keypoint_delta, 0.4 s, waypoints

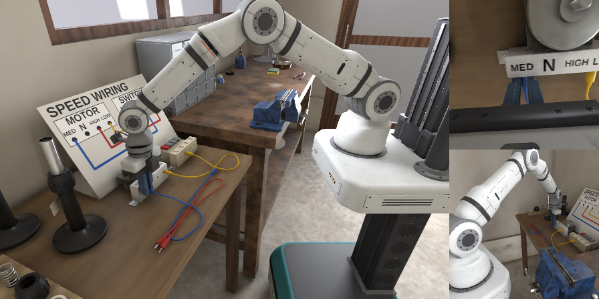R -225 473 611, -1 100 0, 40 0 92, 10. Camera 514, 0 49 87, 100 0 0

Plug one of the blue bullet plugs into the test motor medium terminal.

R499500500497501490506501510
